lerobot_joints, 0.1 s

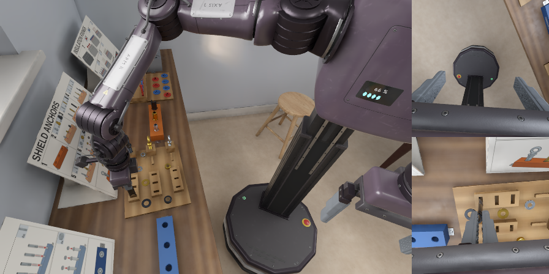R joints 70 84 -102 82 -58 2 -40, 362 -558 109, 0 0 -100, -79 -62 0, 6. L joints 153 -1 -131 115 -27 42 -153, 375 -19 385, 0 0 -100, 0 -100 0, 110. Torso joints 822. Base. Camera 593 -226 730, -63 -22 -75, -39 92 5
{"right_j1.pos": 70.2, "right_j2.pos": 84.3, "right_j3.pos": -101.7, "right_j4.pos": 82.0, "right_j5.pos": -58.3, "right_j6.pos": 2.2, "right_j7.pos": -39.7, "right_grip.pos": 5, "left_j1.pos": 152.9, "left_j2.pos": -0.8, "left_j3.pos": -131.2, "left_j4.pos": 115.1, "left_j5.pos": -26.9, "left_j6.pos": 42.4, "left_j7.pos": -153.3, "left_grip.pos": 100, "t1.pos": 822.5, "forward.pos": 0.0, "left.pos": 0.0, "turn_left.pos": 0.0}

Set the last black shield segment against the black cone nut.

{"right_j1.pos": 72.8, "right_j2.pos": 88.7, "right_j3.pos": -98.8, "right_j4.pos": 86.1, "right_j5.pos": -63.6, "right_j6.pos": 1.3, "right_j7.pos": -39.7, "right_grip.pos": 0, "left_j1.pos": 153.0, "left_j2.pos": -0.8, "left_j3.pos": -131.2, "left_j4.pos": 115.2, "left_j5.pos": -27.0, "left_j6.pos": 42.4, "left_j7.pos": -153.2, "left_grip.pos": 100, "t1.pos": 822.5, "forward.pos": 0.0, "left.pos": 0.0, "turn_left.pos": 0.0}
